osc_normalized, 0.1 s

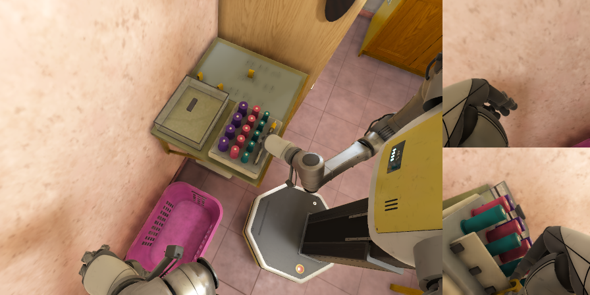R 366 -171 91, 19 -51 -84, 95 -11 28, 5, tips 16 35 134, 17 64 135, 7 48 68, -11 46 60. L 579 346 380, 0 0 -100, -100 0 0, 104, tips 9 10 133, 25 -112 135, 6 -113 135, -11 -113 131. Base. Camera 426 245 950, 10 -36 -93, -93 -35 3

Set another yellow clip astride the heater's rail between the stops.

[0.000, 0.000, 0.000, 0.000, 0.000, 0.000, 1.00, 0.003, -0.006, 0.001, 0.000, 0.000, 0.000, 0.000, 0.000, 0.000, 0.000, 0.008, -0.003, 0.000, 0.000, 0.000, 0.000, 0.000, 0.000, -1.00, 0.000, 0.000, 0.000, 0.000, 0.000, 0.000, 0.000, 0.000, 0.000, 0.000, 0.000, 0.000, 0.000, 0.000, 0.000]
